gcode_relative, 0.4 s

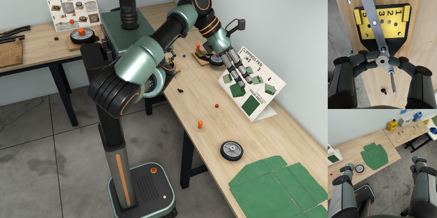R 277 -413 1570, 52 -44 -73, -47 -86 19, 126, tips 0 -75 146, 12 74 147, -12 74 147. L 428 542 941, -2 -1 -100, 99 -10 -2, 18, tips 0 20 129, 12 -14 130, -12 -16 131. Base. Camera -164 -904 2032, 25 65 -71, 93 -37 0

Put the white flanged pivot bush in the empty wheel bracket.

T1 G91 G1 X0.3 Y-0.2 Z-0.1
T2 G91 G1 X-0.1 Y1.1 Z-7.2 A-0.2 B0.1 C0.2 S3.0
T2 M100 (index) 0.0 -0.5 1.1
T2 M100 (middle) 0.0 0.3 -1.1
